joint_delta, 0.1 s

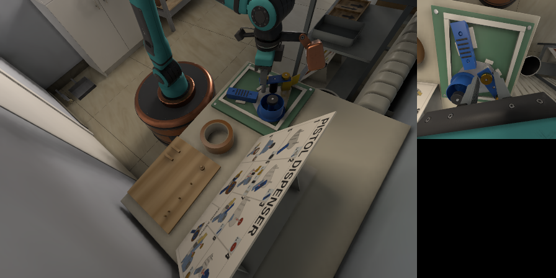R joints 0 7 94 0 79 -22, 724 -7 91, 0 -1 -100, -37 93 0, 32. Camera 971 -441 605, -43 25 -87, 75 63 -19

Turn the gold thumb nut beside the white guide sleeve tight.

R502501499503503133500
